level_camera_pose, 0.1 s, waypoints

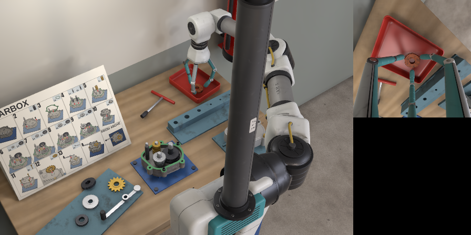R 91 1317 1375, 0 100 0, 68 0 -73, 52, tips 0 -32 200, 28 17 200, -28 16 200. Base. Camera 1342, 1 74 68, 100 -1 0
R523829594500600500568500427052t500500500i500500500m500500500 B500500500

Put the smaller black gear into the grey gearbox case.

R522817591500600500568500427052t500501500i499500500
